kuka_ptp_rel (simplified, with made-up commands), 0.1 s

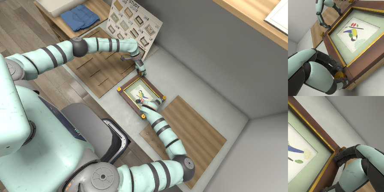R joints 54 51 -77 111 48 -85 114, 462 -163 49, 0 0 -100, 100 -9 0, 60, tips 11 3 104, 20 76 105, 5 74 104. L joints 68 25 -68 44 130 -70 -56, 560 63 53, 0 0 -100, 2 100 0, 13, tips 18 -27 104, 21 -52 105, 4 -53 105. Torso joints 301. Base. Camera 183 -228 871, 31 18 -93, 68 -73 8

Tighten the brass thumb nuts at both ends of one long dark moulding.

R: GRIP(60.4)
L: PTP_REL {A1 -0.35, A2 1.04, A3 -0.45, A4 2.19, A5 -1.34, A6 2.40, A7 2.31}
L: GRIP(13.9)
L: SET_thumb({thumb_x 2.2, thumb_y 4.8, thumb_z 1.1})
L: SET_index({index_x 0.8, index_y -2.6, index_z 0.6})
L: SET_middle({middle_x -0.2, middle_y -2.9, middle_z 0.5})
